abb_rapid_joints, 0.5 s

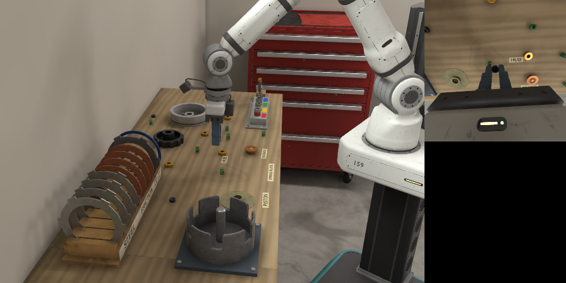R joints 41 28 105 0 46 17, 454 -340 97, 1 -1 -100, -85 -53 -1, 14. Torso joints 502. Base. Camera 1360 407 666, -69 -58 -44, -64 76 0
MoveAbsJ [40.9,28.2,105.1,0.2,46.0,16.9], vmax, fine, tool0;
g_MoveTo 13.9;
Set_torso [502.0];
Set_base [0.0,0.0,0.0];

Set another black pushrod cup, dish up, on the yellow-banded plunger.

MoveAbsJ [54.5,22.3,115.2,0.0,41.9,3.4], vmax, fine, tool0;
g_MoveTo 0.0;
Set_base [-0.1,0.0,0.0];
